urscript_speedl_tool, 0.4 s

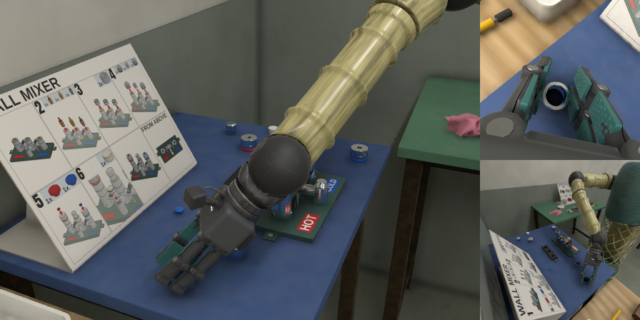R -106 505 635, -68 73 -7, -10 0 99, 33. Camera 1390, -1 45 89, 100 1 0

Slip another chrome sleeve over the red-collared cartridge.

speedl(in_tool([0.066, 0.075, -0.189, -0.15, 0.00, 0.16]), a=5)
rq_move(255)
